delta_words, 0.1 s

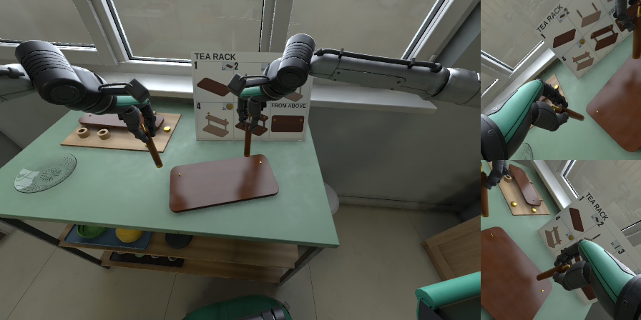R 31 316 412, 0 100 0, -48 0 88, 11, tips 16 33 124, 24 58 125, 6 60 125, -10 43 56, -22 42 51. L -226 313 359, 0 100 1, -11 1 -99, 10, tips 15 -33 124, 24 -55 125, 6 -60 125, -10 -43 56, -22 -42 51. Base. Head -11 41. Camera 493, 2 75 66, 100 -2 0

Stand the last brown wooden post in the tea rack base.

R left 1 tipaway 0 close 11t501513496i499493498m500492497r500500500l501500501 L left 1 tipaway 0 close 10t501488496i499505498m500508497r500500500l500500500 B496473508
